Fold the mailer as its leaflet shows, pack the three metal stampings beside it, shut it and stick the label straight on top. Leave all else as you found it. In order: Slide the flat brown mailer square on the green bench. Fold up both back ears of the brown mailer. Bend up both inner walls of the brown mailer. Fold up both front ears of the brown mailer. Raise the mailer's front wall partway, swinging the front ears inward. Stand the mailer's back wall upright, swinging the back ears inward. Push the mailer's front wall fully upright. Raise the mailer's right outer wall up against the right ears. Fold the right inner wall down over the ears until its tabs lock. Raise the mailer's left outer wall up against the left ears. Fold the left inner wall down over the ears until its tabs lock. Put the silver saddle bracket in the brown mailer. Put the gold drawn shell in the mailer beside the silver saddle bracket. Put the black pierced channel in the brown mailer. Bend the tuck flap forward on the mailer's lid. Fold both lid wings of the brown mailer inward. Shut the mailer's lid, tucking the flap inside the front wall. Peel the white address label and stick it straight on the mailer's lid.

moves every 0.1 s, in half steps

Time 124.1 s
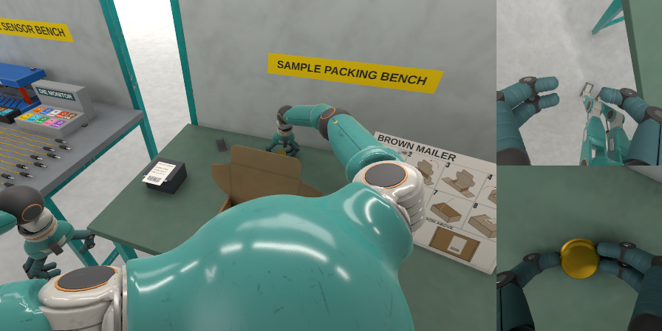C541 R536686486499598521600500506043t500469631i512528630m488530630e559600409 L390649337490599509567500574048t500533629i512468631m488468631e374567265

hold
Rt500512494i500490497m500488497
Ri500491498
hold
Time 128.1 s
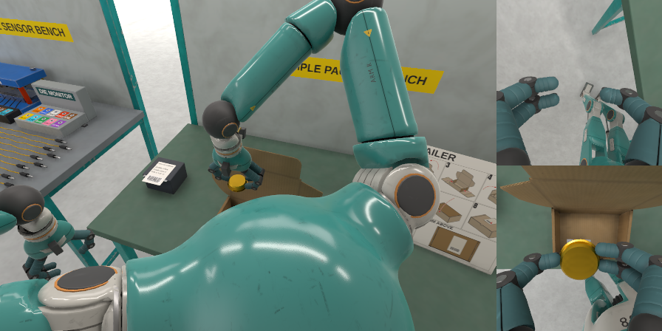C541 R492625378509596526595499470041t500469630i512526630m488530630e543524382 L390649336490599509567500574048t500533629i512468631m488468631e374567265

R506604519502506501500t500512496m500488496
R506604519
R506604519502504501500
R508604520502506501500
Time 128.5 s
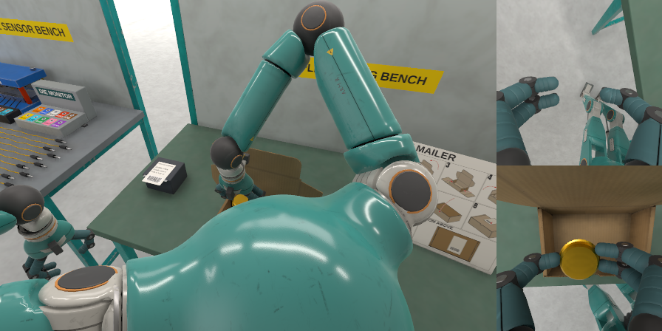C541 R494645381510596526594499467041t500469630i512526630m488529630e531536389 L390649337490599509567500574048t500533629i512468631m488468631e374567264

R507596517502506501500e454564522
R505560509
R501520503
hold
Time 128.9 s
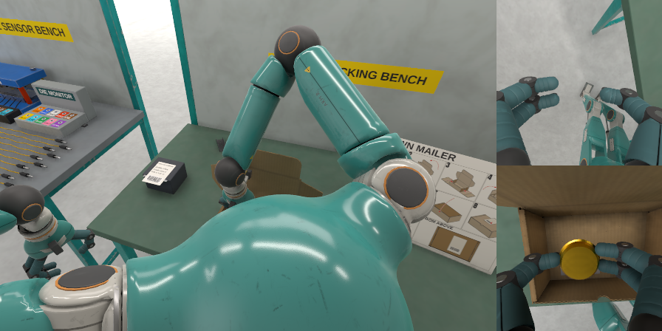C541 R495661384511596527593500464041t500469630i512526630m488529630e525545392 L390649337490599509567500574048t500533629i512468631m488468631e374567264

hold
R502544505
R503588508
R503600508e463584517
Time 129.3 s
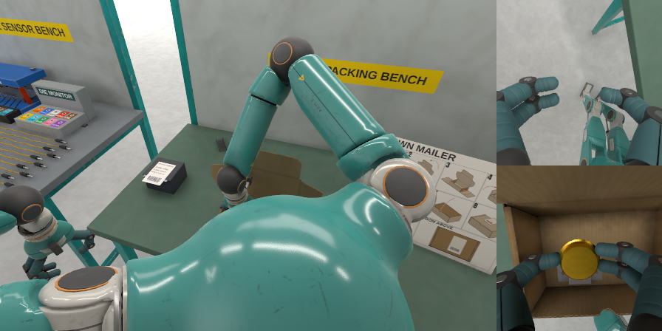C541 R495671385511596527593500464041t500469630i512526630m488529630e522553394 L390649336490599509567500574048t500533629i512468631m488468631e374567265

R501584507t500509497i500494498m500491497e471570510
R501560503t500503499i500498499m500497499
R500538500t500499500i500501500m500501500
Rt500498500i500502500m500502500
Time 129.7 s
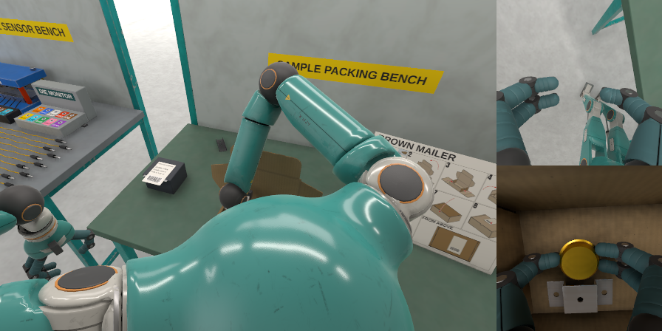C541 R495685386511596527593500464043t500468631i512526630m488530630e517565396 L390649337490599509567500574048t500533629i512468631m488468631e374567264

Rt500497500i500504500m500503502
R500496500t500496502i500505501m500504505
Rt500495504i500508506m500506508
R501496498t500497503m500505506
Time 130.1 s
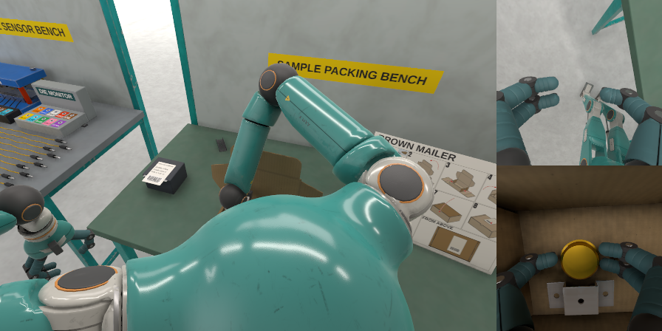C541 R495685386511596527593500464049t500465632i512530630m488533633e517565396 L390649337490599509567500574048t500533629i512468631m488468631e374567264

R501498498
Rt500501500m500505503
R500500500m500506503
R500498500t500500499m500507503
